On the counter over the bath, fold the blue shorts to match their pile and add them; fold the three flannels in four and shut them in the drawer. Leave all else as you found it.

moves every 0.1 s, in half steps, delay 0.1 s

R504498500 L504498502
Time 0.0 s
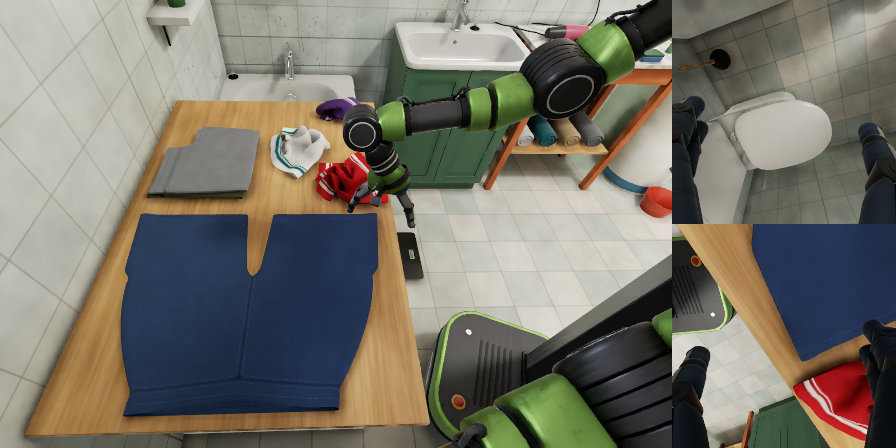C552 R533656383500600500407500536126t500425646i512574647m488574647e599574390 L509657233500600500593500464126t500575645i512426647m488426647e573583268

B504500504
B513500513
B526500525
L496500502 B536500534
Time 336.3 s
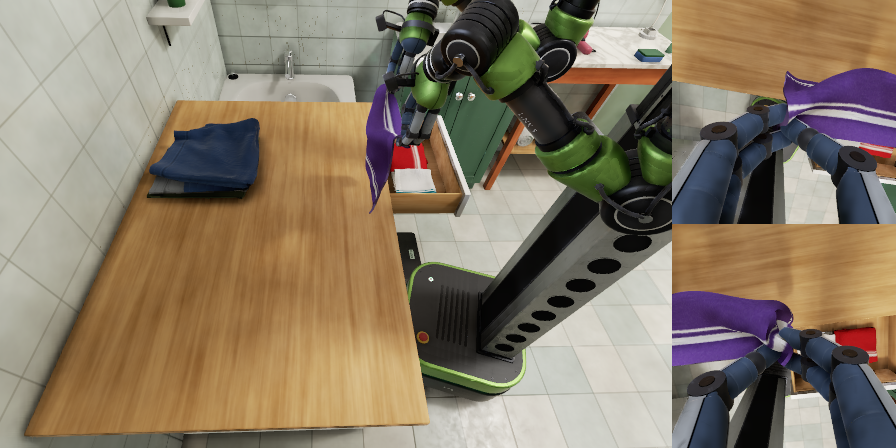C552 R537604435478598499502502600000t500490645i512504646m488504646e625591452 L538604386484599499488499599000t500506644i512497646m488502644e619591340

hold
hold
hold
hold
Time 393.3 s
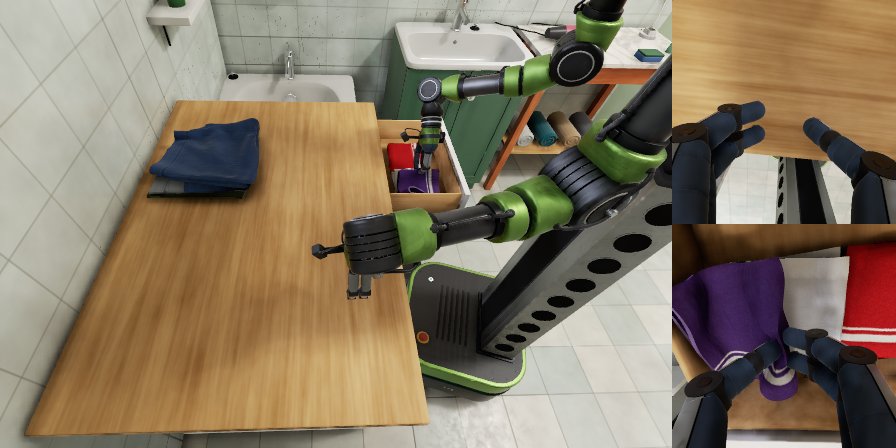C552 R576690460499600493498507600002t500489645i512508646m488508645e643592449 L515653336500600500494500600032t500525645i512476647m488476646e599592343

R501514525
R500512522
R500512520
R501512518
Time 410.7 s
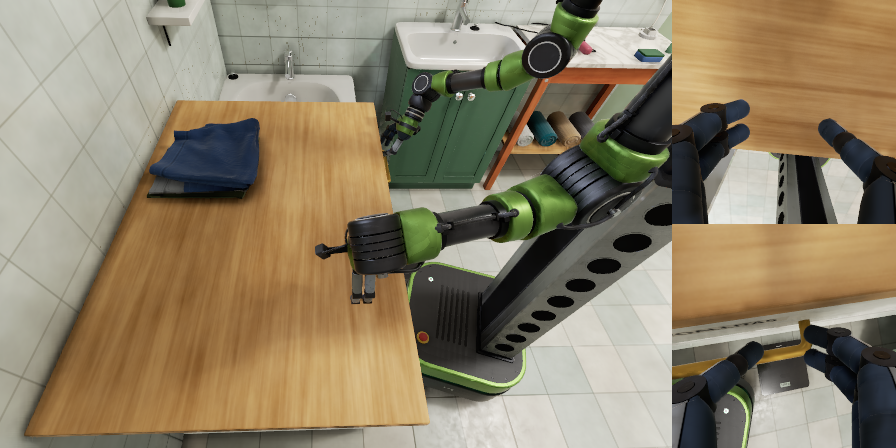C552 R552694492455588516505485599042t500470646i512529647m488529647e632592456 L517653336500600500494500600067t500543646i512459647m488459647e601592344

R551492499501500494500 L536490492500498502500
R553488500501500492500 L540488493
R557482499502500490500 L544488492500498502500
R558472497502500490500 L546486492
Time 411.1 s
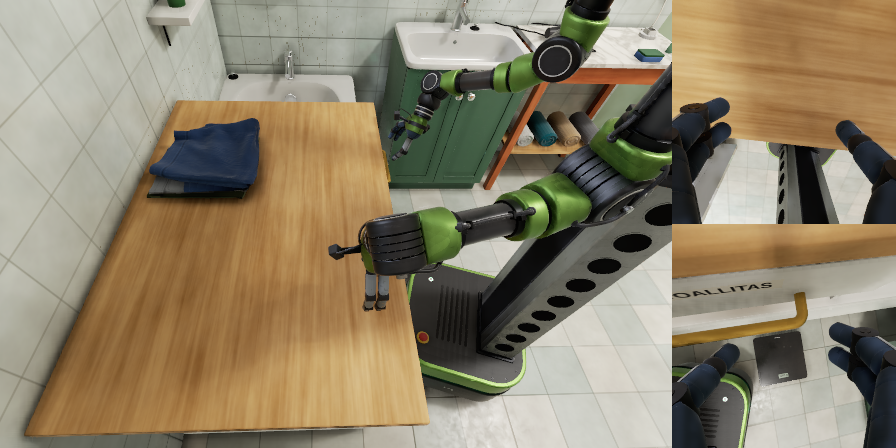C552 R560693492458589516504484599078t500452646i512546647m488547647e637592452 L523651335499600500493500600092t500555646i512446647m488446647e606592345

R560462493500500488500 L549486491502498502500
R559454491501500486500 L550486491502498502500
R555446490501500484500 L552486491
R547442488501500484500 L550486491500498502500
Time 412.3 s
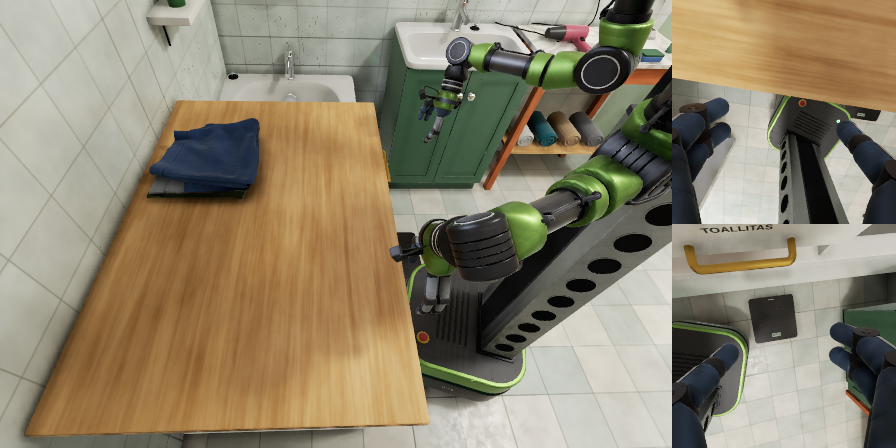C552 R580668487477595519502481598078t500452646i512547647m488547647e654589436 L546645330495600500490499599092t500555646i512446647m488446647e625590356

R503468493 L523494496
R501476494502500498500 L517496497
R500484498 L511496498500500502500
L504498499
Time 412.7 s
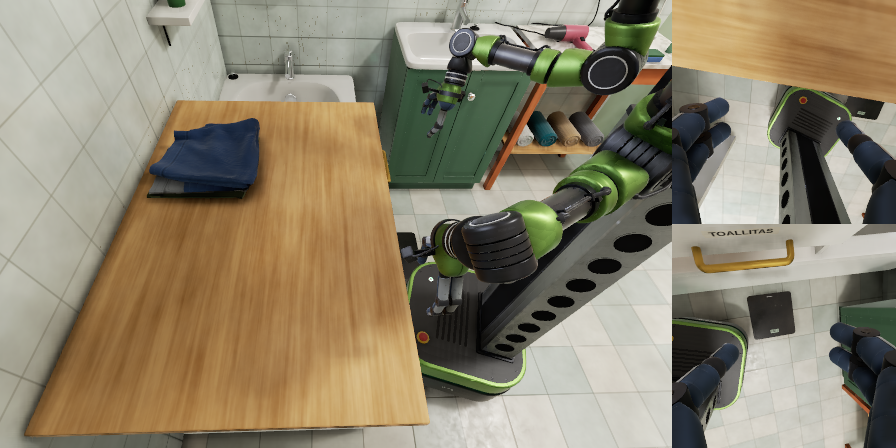C552 R581662485478595520502480598078t500452646i512547647m488547647e656589435 L550644329495600500489499599092t500555646i512446647m488446647e627589359

hold
hold
hold
hold
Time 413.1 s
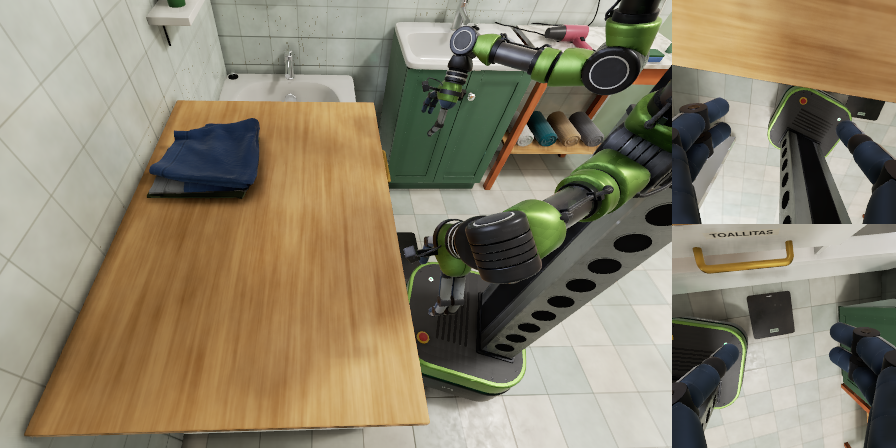C552 R580661485478595520501479598078t500452646i512547647m488547647e656589435 L551644329494600500489499599092t500555646i512446647m488446647e628589359

hold
L500500500
hold
hold
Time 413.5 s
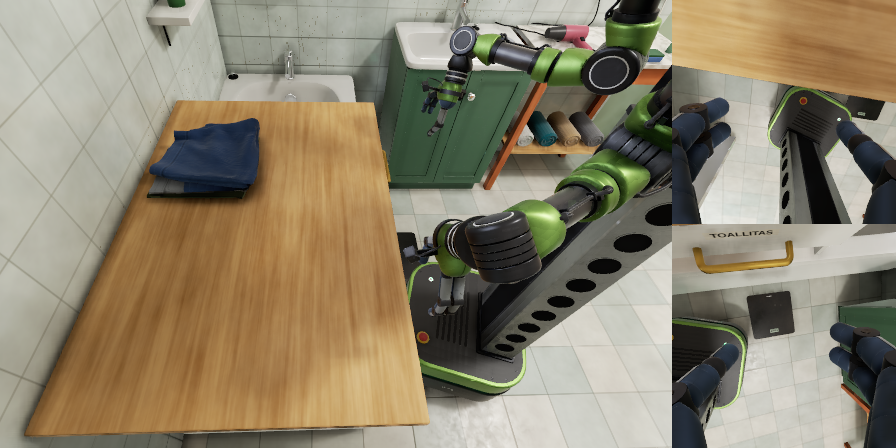C552 R580661485478595520501479598078t500452646i512547647m488547647e656589435 L551644329494600500489499599092t500555646i512446647m488446647e628589359

hold
hold
hold
hold
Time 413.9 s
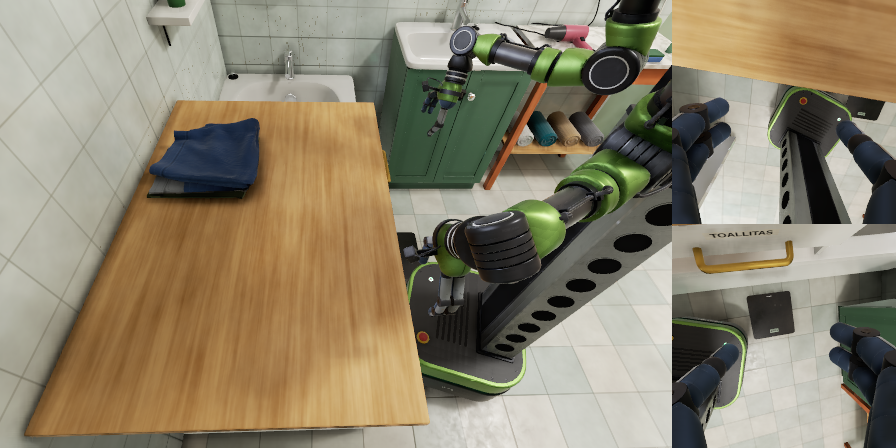C552 R580661485478595520501479598078t500452646i512547647m488547647e656589435 L551644329494600500489499599092t500555646i512446647m488446647e628589359

done
